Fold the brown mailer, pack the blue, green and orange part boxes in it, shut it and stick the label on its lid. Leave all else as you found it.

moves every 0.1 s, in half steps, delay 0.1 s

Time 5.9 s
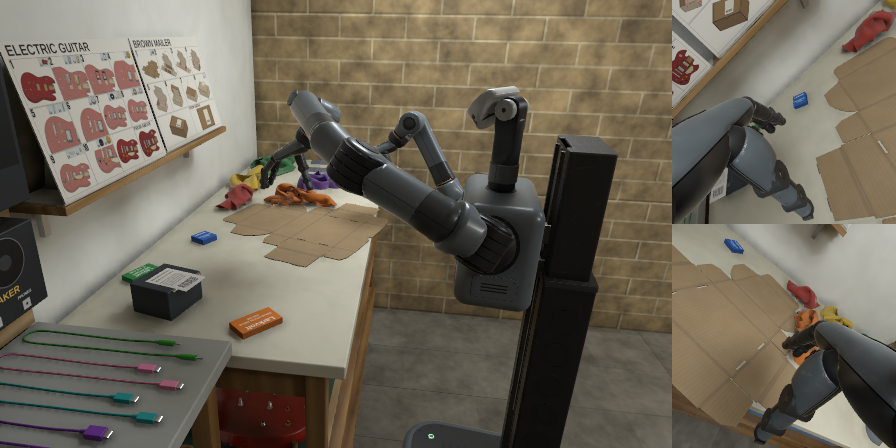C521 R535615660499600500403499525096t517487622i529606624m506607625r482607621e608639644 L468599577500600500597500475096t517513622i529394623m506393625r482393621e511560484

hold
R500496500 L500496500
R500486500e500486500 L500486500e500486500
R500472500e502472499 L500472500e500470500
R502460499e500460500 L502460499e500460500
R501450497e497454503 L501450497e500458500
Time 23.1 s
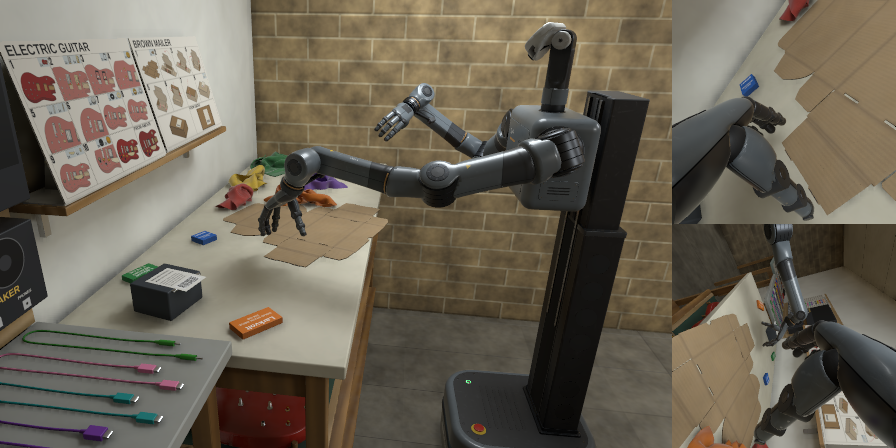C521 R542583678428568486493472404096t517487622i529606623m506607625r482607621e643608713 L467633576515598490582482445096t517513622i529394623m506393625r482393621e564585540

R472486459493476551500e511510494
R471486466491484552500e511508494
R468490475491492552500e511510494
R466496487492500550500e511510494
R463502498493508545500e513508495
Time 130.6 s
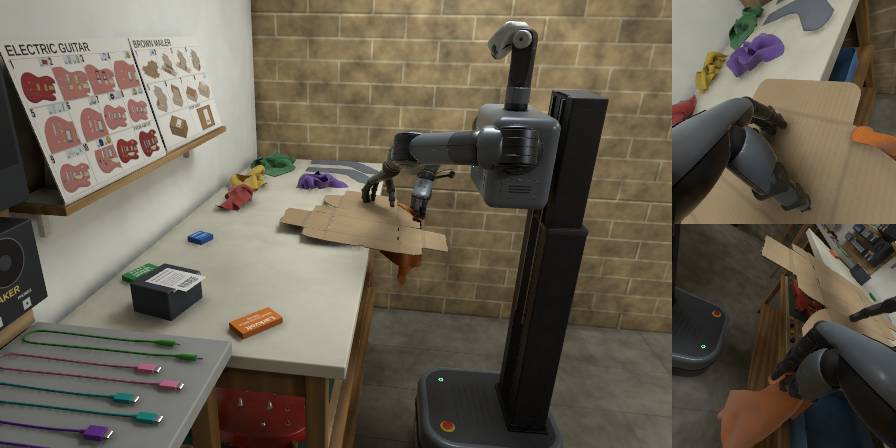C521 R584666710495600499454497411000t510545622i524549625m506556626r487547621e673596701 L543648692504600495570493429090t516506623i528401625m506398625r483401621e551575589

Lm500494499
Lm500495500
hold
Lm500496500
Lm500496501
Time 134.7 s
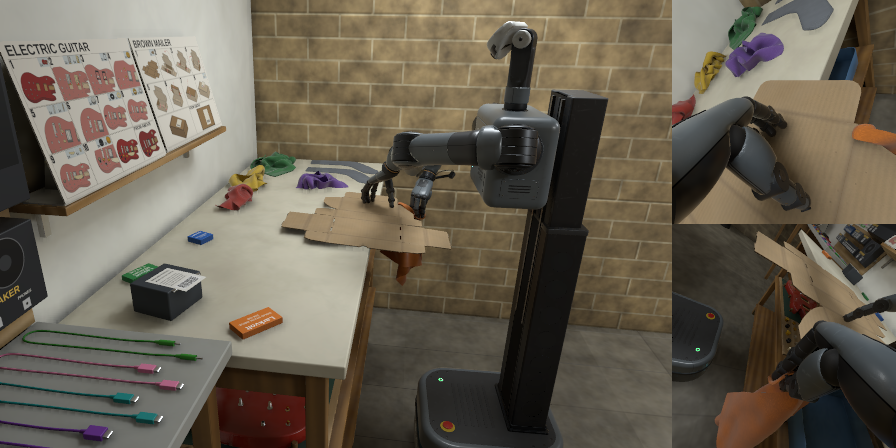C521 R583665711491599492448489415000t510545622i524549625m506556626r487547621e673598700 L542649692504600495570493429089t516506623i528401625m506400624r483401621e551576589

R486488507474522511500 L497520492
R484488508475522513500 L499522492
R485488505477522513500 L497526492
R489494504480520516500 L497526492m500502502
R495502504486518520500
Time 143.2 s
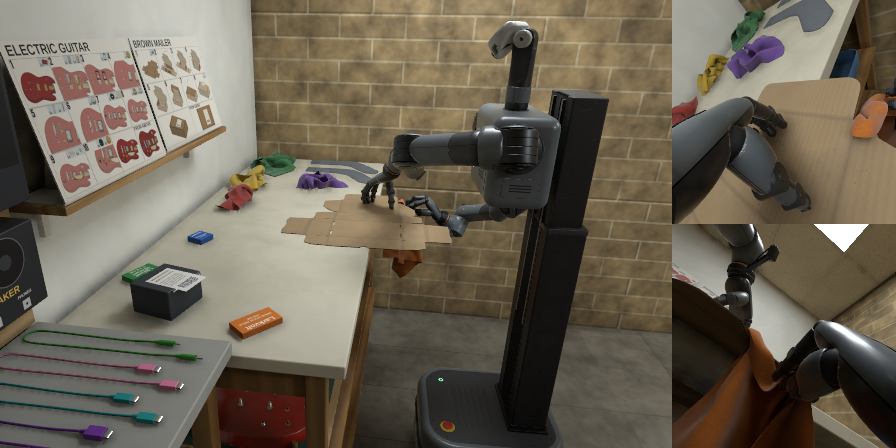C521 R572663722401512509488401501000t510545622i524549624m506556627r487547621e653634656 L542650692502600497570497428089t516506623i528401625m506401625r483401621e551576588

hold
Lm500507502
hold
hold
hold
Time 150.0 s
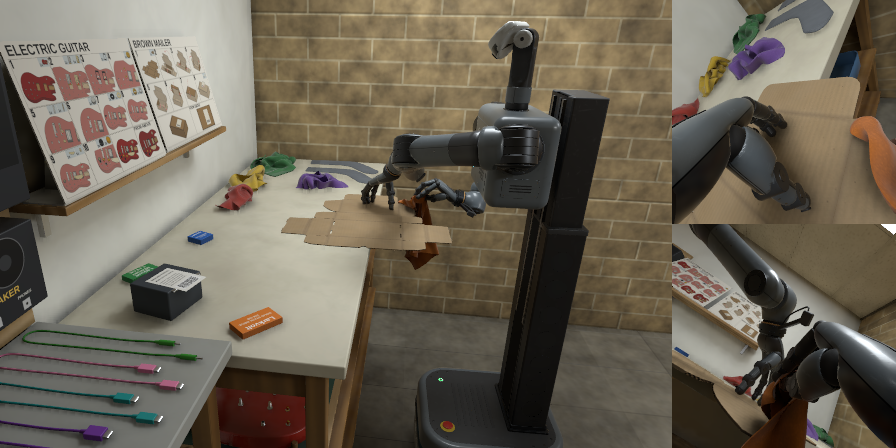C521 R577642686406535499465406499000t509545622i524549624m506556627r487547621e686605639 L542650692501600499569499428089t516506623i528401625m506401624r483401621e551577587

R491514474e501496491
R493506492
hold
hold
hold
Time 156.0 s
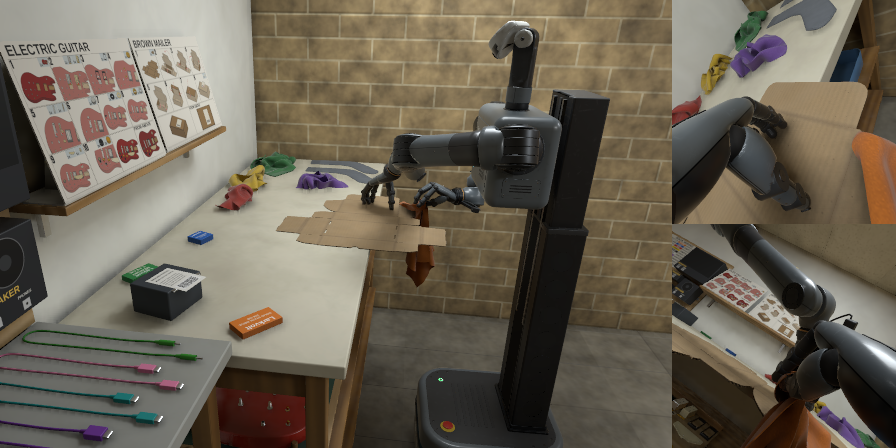C521 R576644674416551482450414489000t509546621i524548624m506556627r487547621e688603638 L542650691501600498571498429087t516506623i528401625m506404625r483401621e551576587

Re495504491 L499538496
Lm500483500
Re503498503 Lm500483500
Lm500482499
R496502499
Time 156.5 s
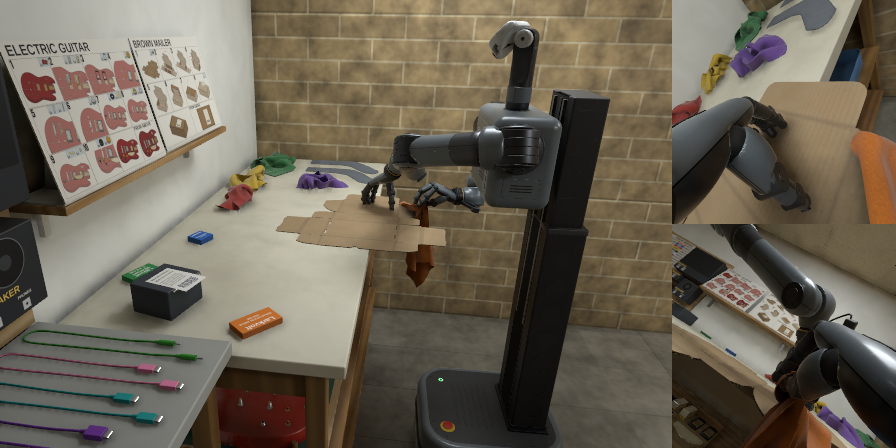C521 R576644674416552482450414489000t509546621i524548624m506556627r487547621e688603638 L542650691500600498571498429088t516506623i528401625m506403625r483401621e551577587

hold
hold
Lm500487501
Lm500489501
hold
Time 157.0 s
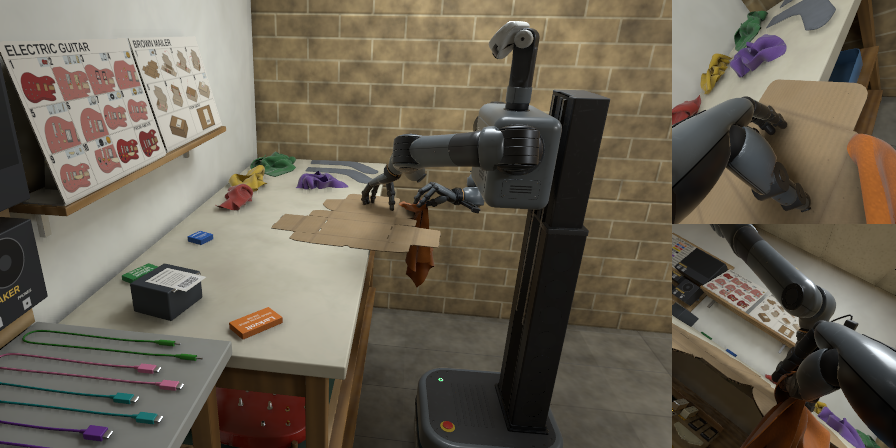C521 R576644674416551482450414489000t509546621i524548624m506556627r487547621e688603638 L542651691501600498571498429091t516506623i528401625m506397624r483401621e551577587

Lm500490501
Lm500491501
Lm500492502
hold
Lm500493502
hold
Lm500493502
Lm500494502
hold
Lm500494502
R496500506 Lm500495502
R499494526499498498500
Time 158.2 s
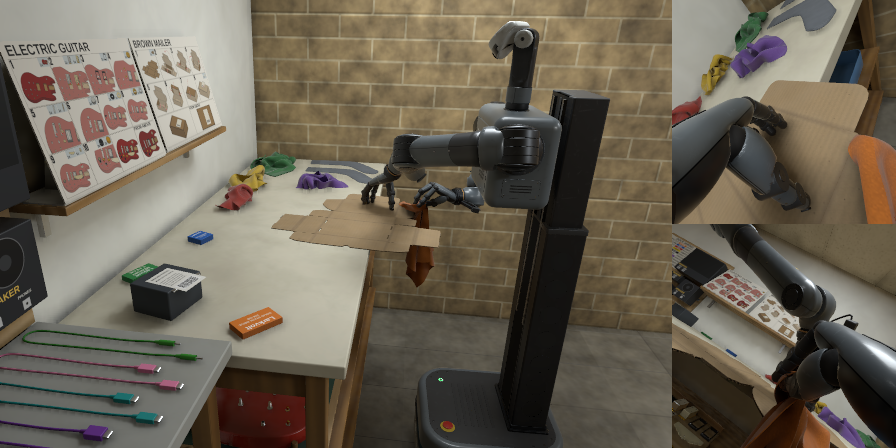C521 R576644674416551482450414489000t509546621i524548624m506556627r487547621e688603638 L542650691500600499571499429090t516506623i528401625m506398625r483401621e551577587

R502486548500498494500 Lm500496502
R505484560501500491500
R503484563501500491500
R503484563502500493500e508496540 Lm500497502
R502484559502500493500e509494542 L497530497
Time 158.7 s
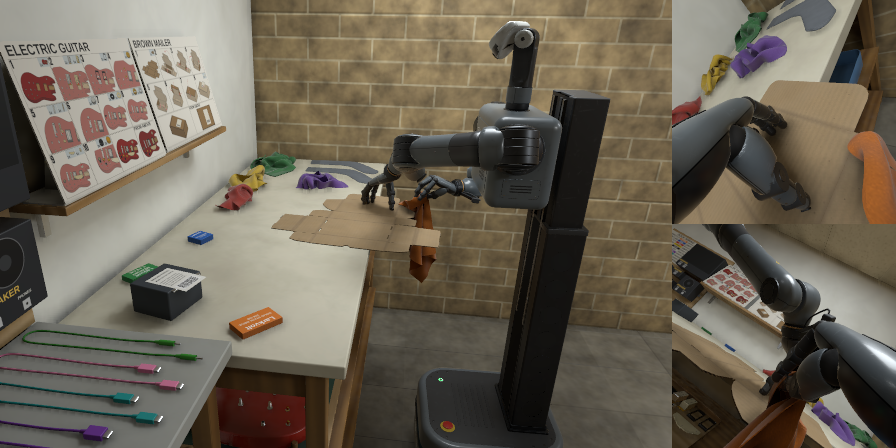C521 R578639687420556481445417487000t509546621i524548624m506556627r487547621e689602648 L542650691500600499570499429090t516506623i528401625m506398625r483401621e551577587

R495488544500500489500e508490540 L496494495m500498502e496486501
R484492527502498489500 L495458487e485466488
R483492517504496488500 L490442459495498491500m500502500e468462458
R487488511506494487500e500494534 L492452424m500504498e457468433
R488486508506494487500e497500529 L492470405497498497500m500504498e456476420
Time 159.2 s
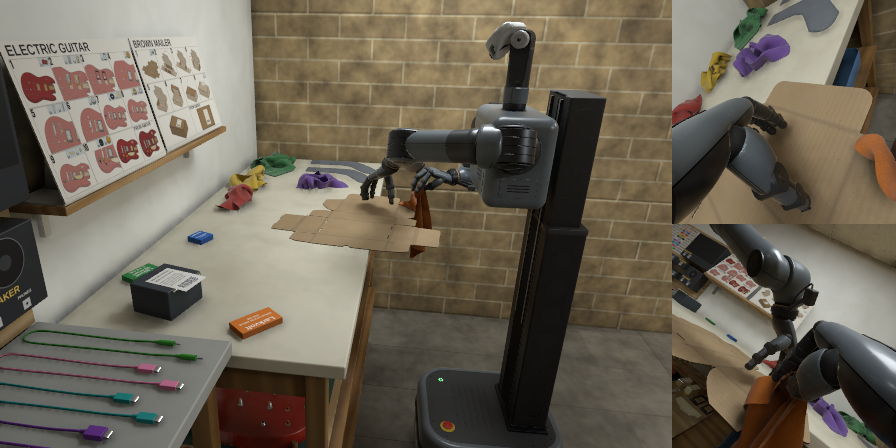C521 R576636696426565480437424483000t509546621i524548624m506556627r487547621e691600659 L541642685505600495571493430090t516506623i528401625m506397626r483401621e544569578

R485488512506496487500e498498530 L490484402497496497500e463482414
R485492516504496488500e497496533 L489490404e470482411
R485492516504496488500e495496534 L489492404497496497500e476484409
R488490513503496486500e495496534 L490490400e484484408
R488488513506496487500e493496534 L491490399499498498500e490484406
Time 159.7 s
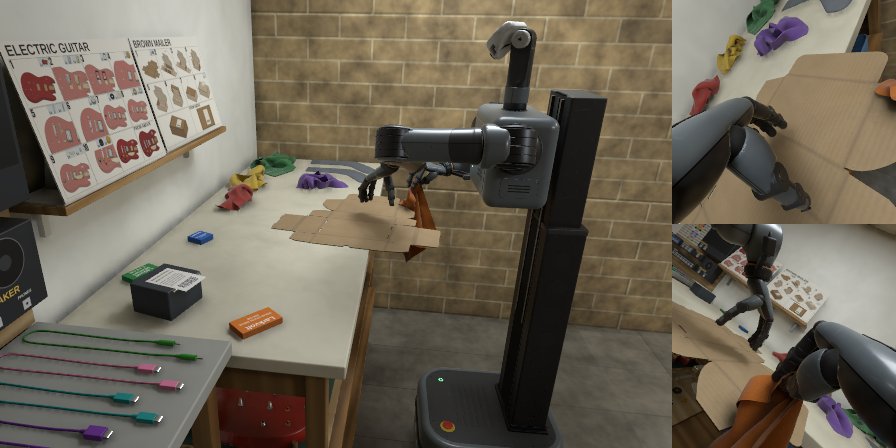C521 R572633700436574480430433477000t509546621i524548624m506556627r487547621e690599668 L538637658507600494573490432089t516506623i528401625m506401625r483401621e536565554

R486490514506494487500e491498535 L490494400499496496500e497484408
R485490512504494488500e489498536 L488500402495492493500
R486492514504496488500e489496536 L485510405492486490500
R486490515504496488500e488498536 L482520409489482487500
R486490514504496488500e485500535 L480530414487482488500
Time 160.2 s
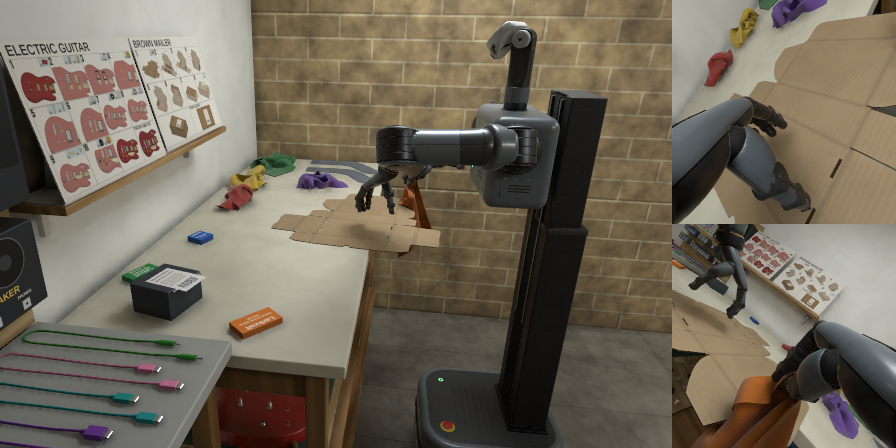C521 R569630703447582480423443470000t509546621i524548624m506556627r487547621e687598678 L535637631513599491577484439089t516506623i528401625m506401625r483401621e537561530

R486490514505496485500e483500536 L482538426489482487500
R486490514505494485500e481500536 L489542453492488490500
R484490514504494488500e479500537 L496544478496494495500
R485492516504496488500e479500535 L500542494
R488492515504496488500e479500531 L500538500
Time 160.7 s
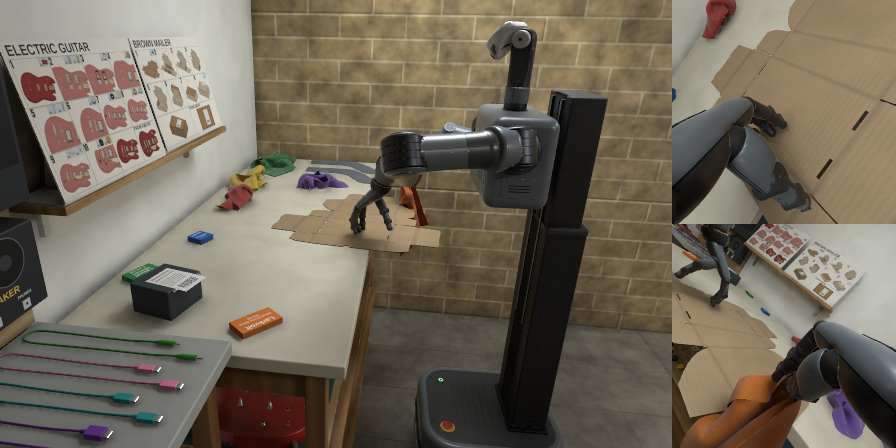C521 R565628707458589481419454464000t509546621i524548624m506556627r487547621e682598688 L532647618523596487582474449088t516506623i528401625m506402624r483401621e539565524

R492494507 L504534499
R493500505501500497500 L505532496m500495500
Lm500495501
Li500497500m500494501
R496502501 Lm500493501
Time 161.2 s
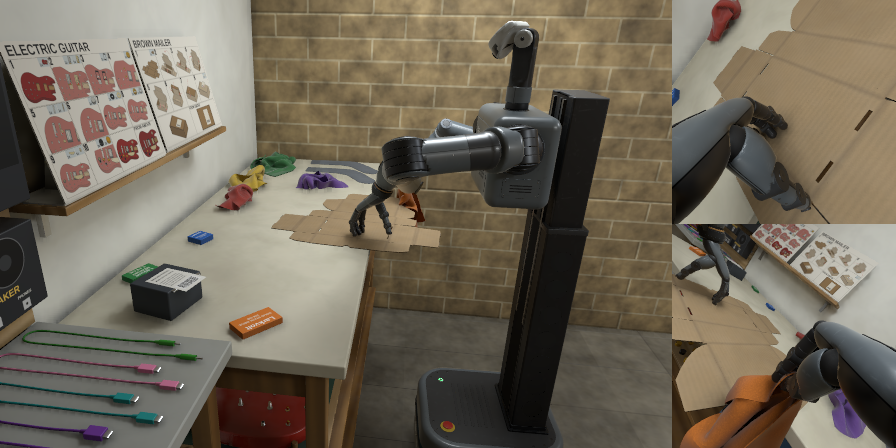C521 R564626708463591482417459462000t509546621i524548624m506556627r487547621e680598691 L531648618519598490583479449086t516506623i528403625m506405624r483401621e539566524

Li500496499m500492501
Li500495498m500491500
hold
Lm500490501
Li500495499m500489501
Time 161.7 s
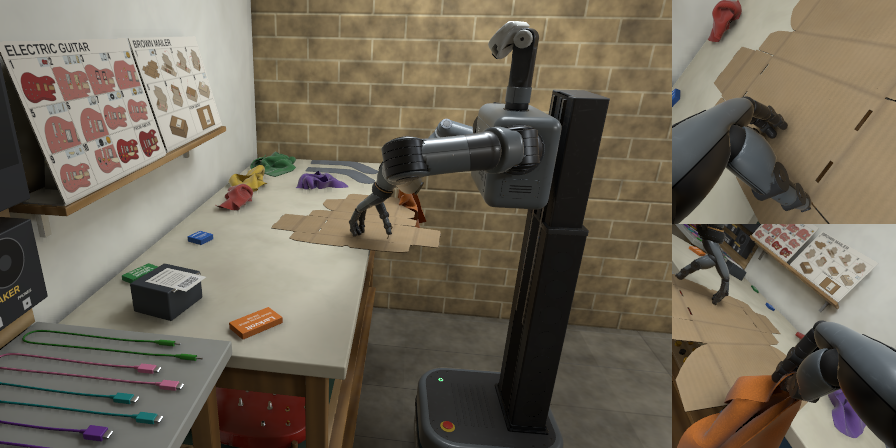C521 R564626708462591482417459462000t509546621i524548624m506556627r487547621e680598690 L532648618518598489583479449086t516506623i528403625m506404624r483401621e539566524

Lm500489501
Li501495499m500488501
hold
Li501494499m500487501
Lm500486501
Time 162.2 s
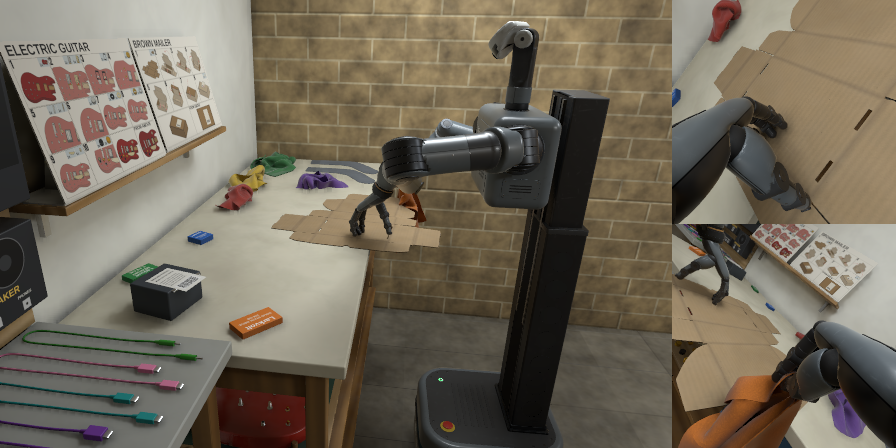C521 R565626708462591482417459462000t509546621i524548624m506556627r487547621e680598690 L532648618518598489583479449087t516506623i528402625m506404624r483401621e539566524

hold
R492502503e490528489 Lm500485500
Re479556476 Li500502500m500484500
Re472564470 L502530495i500504501m500483500
R494500500e468560471 Li500504501m500482500
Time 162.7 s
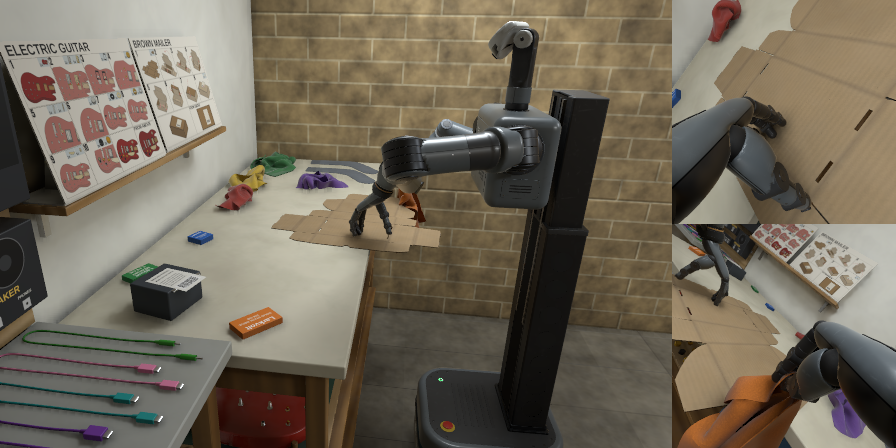C521 R564626708462591482417458462000t509546621i524548624m506556627r487547621e677608686 L532648618518598489583479449089t516506623i529398624m506404624r483401621e539566524

R488484496501498496500e474534492 Li500504501m500482500
R481466494502498493500 L502528495m500481500
R476456494504500492500 Li500504501m500480500
R476452492504500492500 L501526497
R476452492504500492500 Li500501500
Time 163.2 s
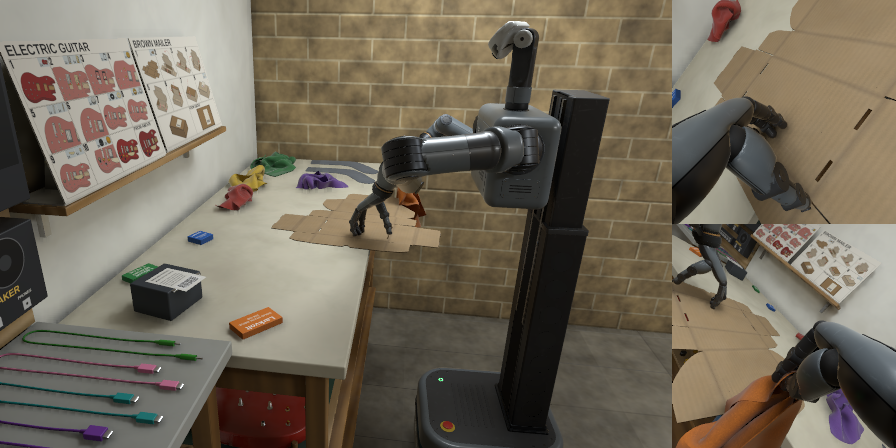C521 R562618707466593484416463461000t509546621i524548624m506556627r487547621e671610690 L532648618518598489583479449087t516506623i528402625m506403624r483401621e539566524

R476452494504500492500 L499526498i500499500
R476454494504500492500 Lm500480498
R476452494502500493500 L499524498
R473450489501500496500 Lm500479498
R469446486
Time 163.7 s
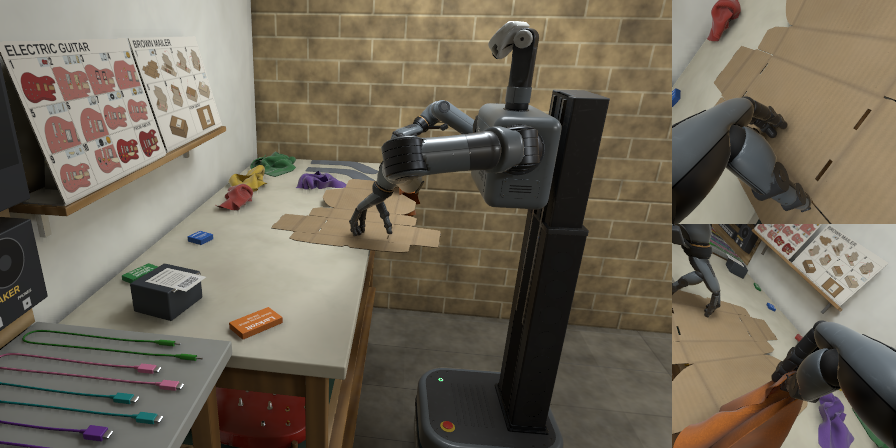C521 R557604704473595487414470460000t509546621i524548624m506556627r487547621e665605702 L532648618519598488583478449088t516506623i528401625m506402625r483401621e539566524

R466448482 Lm500479498
R462448484
R450460486 Lm500479497
R441476489498502501500e461468539 Lm500481497
R432492493499502503500e463470534
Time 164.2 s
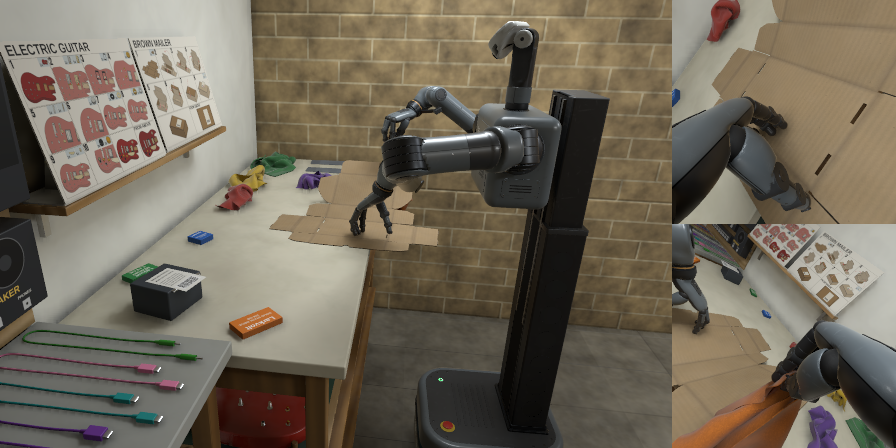C521 R547591699473595487414470460000t509546621i524548624m506556627r487547621e654598713 L532648618518598488583478449091t516506623i528401625m506396624r483401621e539566524

R430504495499500504500e461476529 Lm500487499
R429508498 L500526494m500492500
R429510498499500503500 Lm500496501
R429508498499502503500 Lm500499502
R429506498 Lm500501502
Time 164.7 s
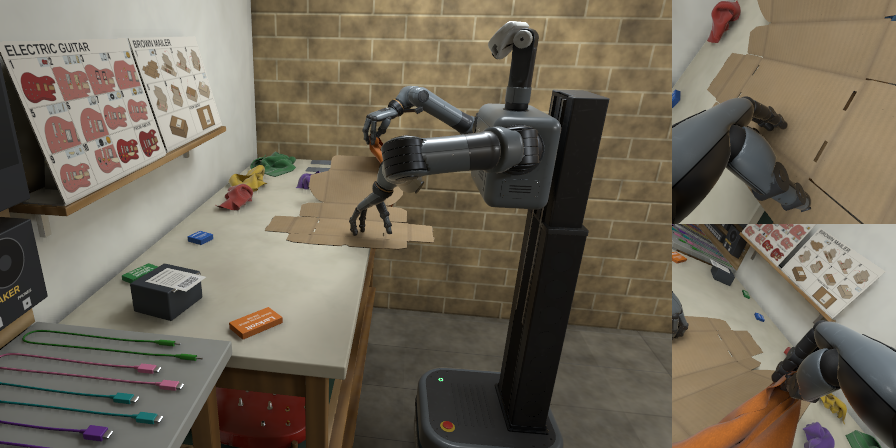C521 R529592697471595486414468460000t509546621i524548624m506556627r487547621e642590721 L532648618518598489583479448094t516506623i528401625m506389623r483401621e539566524

R429504498 Lm500504503
R429502498501502502500 Lm500507503
R428502496e453458517 Lm500510503
R430502493e450456514 Lm500513504
R432502488499502503500e450462509 Lm500516504
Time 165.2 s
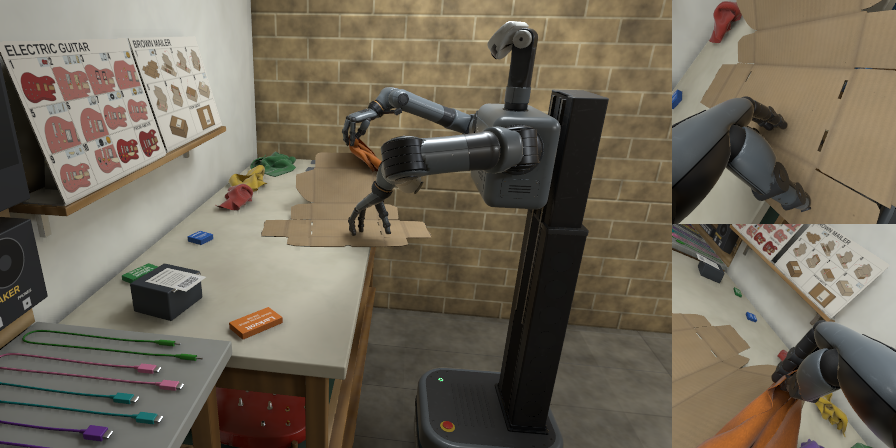C521 R510592696471595486414468461000t509546621i524548624m506556627r487547621e627579726 L531648618517598489583480449095t516506623i528401625m506388623r483401621e539566524

R433500486e446480504 Lm500517504
R436500481501502502500e441492500 Lm500518503
R436500474e439504496 Lm500519503
R437500474500502500500 L511524496m500517503
R439502471 Lm500514503
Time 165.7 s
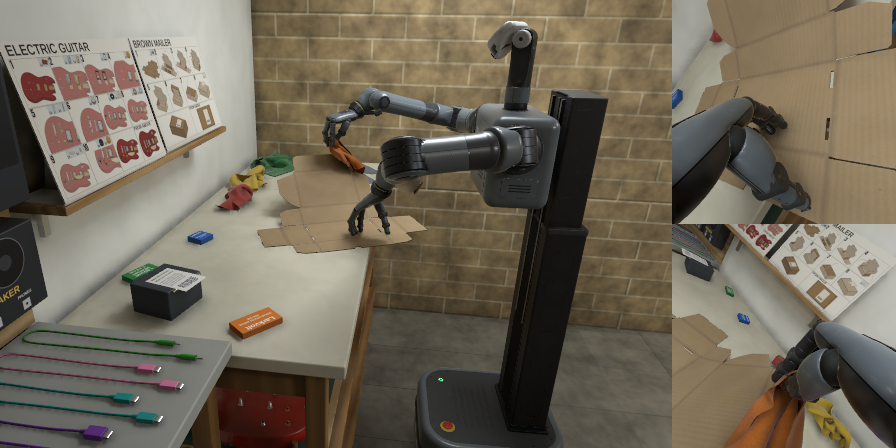C521 R493592691470594486413467463000t509546621i524548624m506556627r487547621e610577726 L530648618518598489583479449088t516506623i528401625m506401624r483401621e539566524

R438500469501502502500
R439500467 Li500499499m500506501
R443500461 Lm500503501
R447500458501502502500 Li500498499m500500501
R450500456 Li500499500m500498501
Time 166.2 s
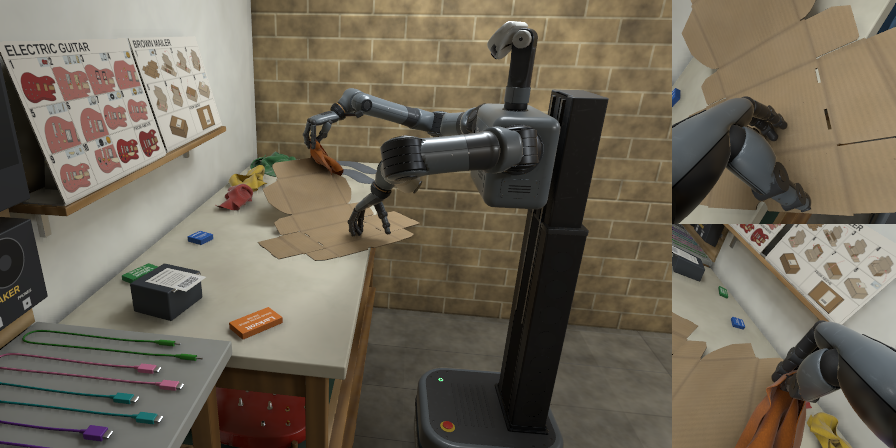C521 R477593682470595487413467463000t509546621i524548624m506556627r487547621e592582720 L531648618519598489583478449084t516506623i528401624m506410625r483401621e539566524

R452500454499502503500 Lm500495501
R453500451 L510522499495502491500m500493501
R453502451500502500500 Lm500491501
R455502450 Li500503501m500489500
R456500450501502502500 Lm500487500
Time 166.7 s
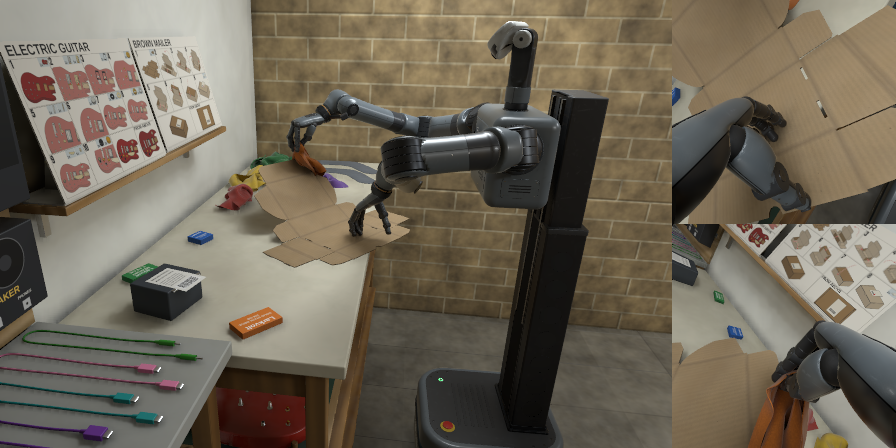C521 R464593669470595487412467465000t509546621i524548624m506556627r487547621e578585711 L531648618519598488583478449086t516506623i529398624m506410625r483401621e539566524

R460500447501502502500 Li499505501m500485499
R465502443 Li499507502m500484499
R470502441 Li499508502m500483499
R473500437501502502500 L505522496i499509502m500482499
R474500435 Li499510502m500482499
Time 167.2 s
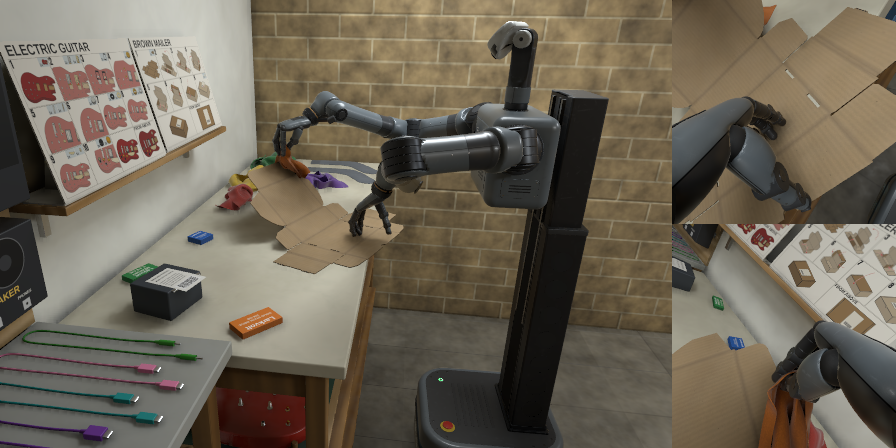C521 R455593653469594488412467466000t509546621i524548624m506556627r487547621e567586701 L531648618519598488583478449088t516506623i529396624m506406624r483401621e539566524

R476502434498502501500 Li499510502m500482499
R477500436 Li499510502m500483499
R476500439500502500500 Li499508502m500485500
R483502459
R492502484
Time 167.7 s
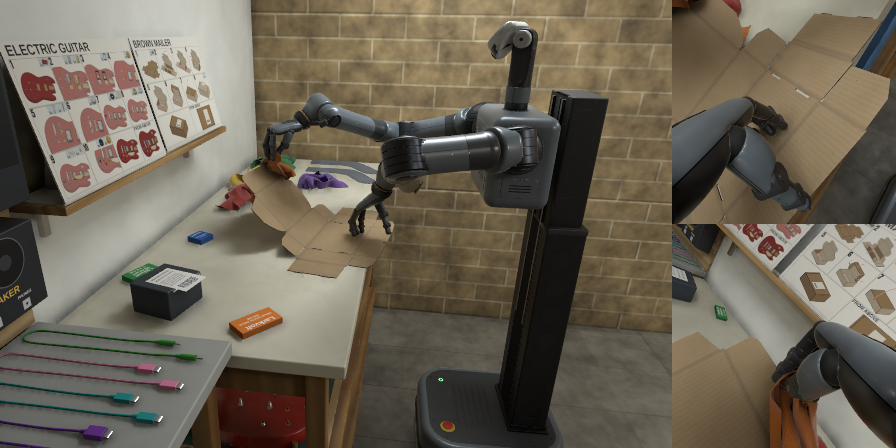C521 R449593636469594488411467467000t509546621i524548624m506556627r487547621e559586690 L531648618518598488583478449088t516506623i528406626m506397623r483401621e539566524

Li500498500m500492501
R497500503 L506524500i501494498m500493501
Lm500494502
L506524500i500496499m500495502
Lm500496502
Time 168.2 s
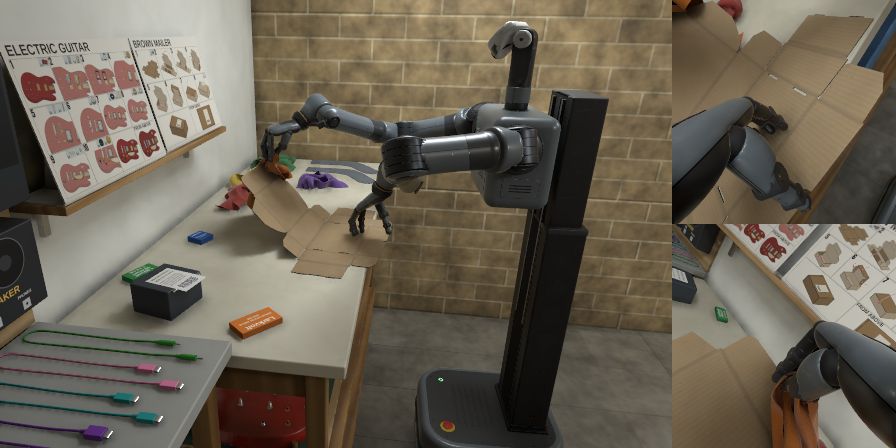C521 R449593635469594488411467467000t509546621i524548624m506556627r487547621e559586690 L531648618518598488584479450090t516506623i528403625m506396624r483401621e539566524

Li500499500m500496502
Lm500497502
Lm500498502
hold
Lm500499501
hold
Lm500500501
R499500504e500492506 L508516497m500500502
R499498515503496497500 L504492501495500487500m500501502
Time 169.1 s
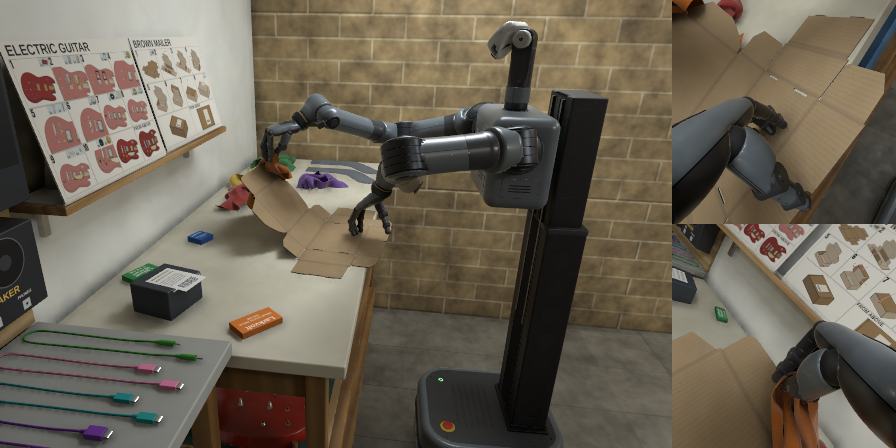C521 R449593635469594488411467468000t509546621i524548624m506556627r487547621e559585691 L531648618518598488583478449089t516506623i528401625m506399624r483401621e539566524

R499498528508492493500 L491474505492496484500m500500502
R503498533508492493500 L468470518491490480500
R505496532508492493500 L451476528488484479500m500501499
R503498533508494493500 L443482531486480478500m500502498
R503498531508494493500 L443486531486480478500
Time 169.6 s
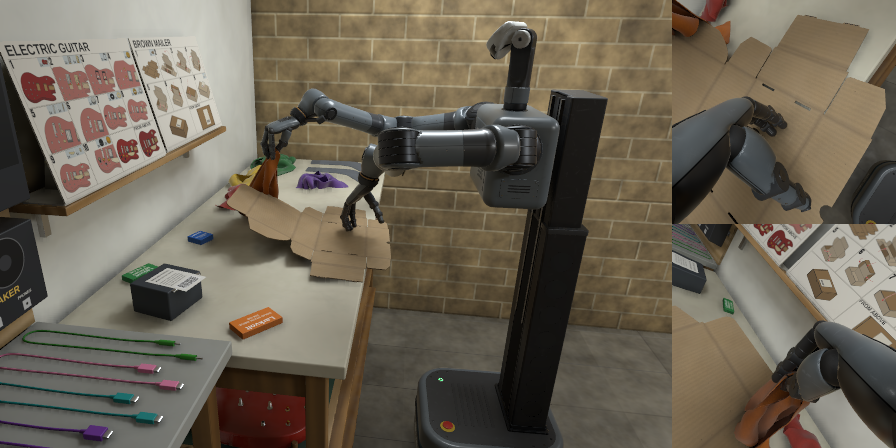C521 R449592644475597493412475459000t509546621i524548624m506556627r487548621e559580693 L522642623537591482583459463089t516506623i528401625m506400625r483401621e536561534

R502498529510492492500 L447492530487480481500
R502494529510492492500 L456500524490484484500
R504494528508492493500 L472516512495490491500e498508537
R504494530509492495500 L489528504
R504494528509492495500 L496534499
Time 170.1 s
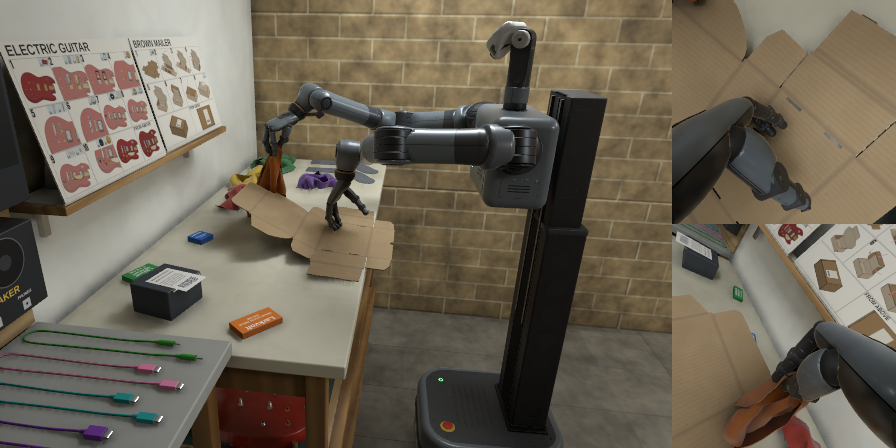C521 R450591652482598500415484450000t509546621i524548624m506556628r487548621e559576694 L513643628550584481581447476088t516506623i528403625m506401624r483401621e536564546

R507488525510492492500 L499532498500500500500i500498500
R514470514515488488500 L503526497
R517452507518484485500 L505524496i501493499
R520448503518484485500 Li501491498
R527452499518484485500 Li501489498m500496501
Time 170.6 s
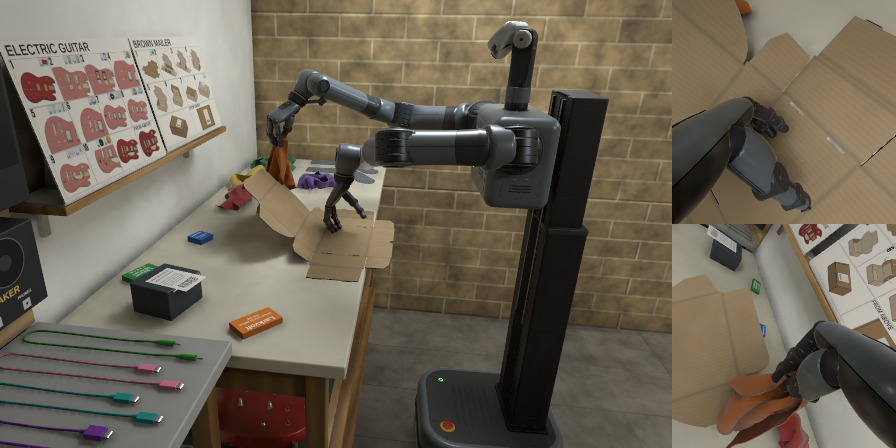C521 R455582656491599512421500439000t509546621i524548624m506556628r487548621e556567691 L512645628548586483583449475084t516506623i528408626m506403624r483401621e536565547

R537458495518484485500 Li501487498
R543466491517486488500 Li501486497m500495501
R547474489513488489500 Li502484496
R547480489511490490500 Li502483495m500495500
R549482489511490490500e509482514 Li502482495
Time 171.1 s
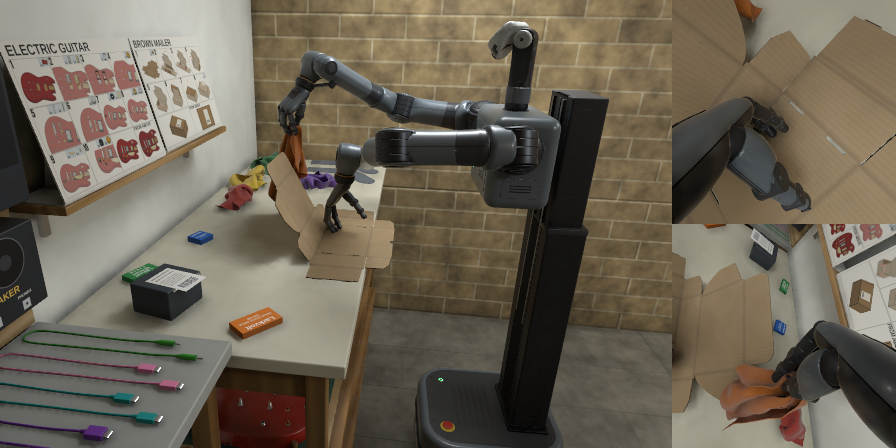C521 R469573653499597525430518430000t509546621i524548624m506556628r487548621e556562692 L512645628547586482583450475085t516506623i528408626m506403624r483401621e536565546

R551482488511490490500 Li502481495m500494501
R551484488511490490500 Li502480494
R551488488511490490500 Li502479494
R551492488511490490500 Li502479493m500494500
R551494488509492490500
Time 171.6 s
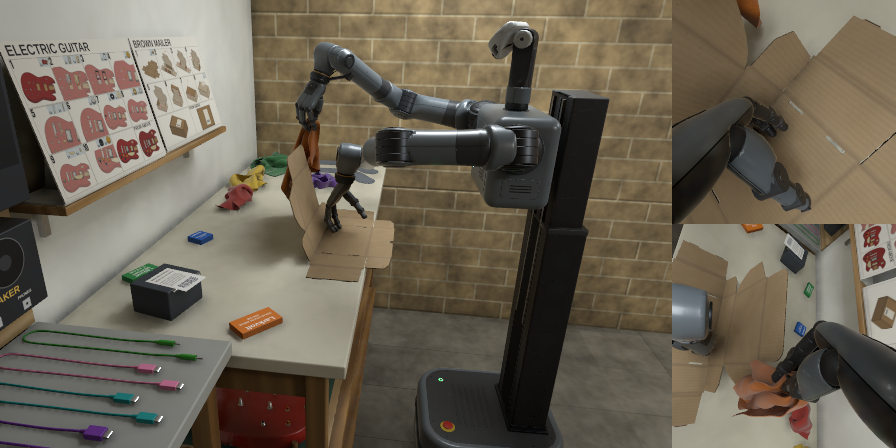C521 R485569649504593536440531426000t509546621i524547624m506556628r487548621e559559696 L512645628547586482583450475087t516506623i528405626m506401625r483401621e536565546

R551494488509492490500 Li502479493
R551494488509490490500e514476514 Li502479492
R551494488509490490500t512529484e519460519 Li502478492
R545494490509494490500e518462515
R524490496e511474507 Li502479493
